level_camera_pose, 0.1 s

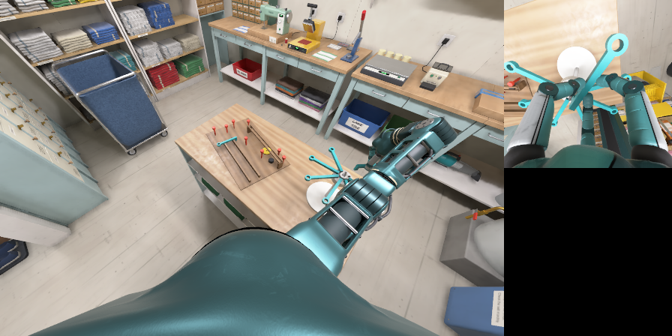R 473 531 389, 7 100 0, 5 0 -100, 22, tips 0 -14 152, 20 12 152, -18 11 152. Base. Head 3 55. Camera 1631, 0 82 58, 100 0 0
R618633347507600500505500400022t500500500i500500500m500500500 B500500500 E500500

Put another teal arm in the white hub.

R618641348507600500504500400007t500506497i498499500m502499499 E501500
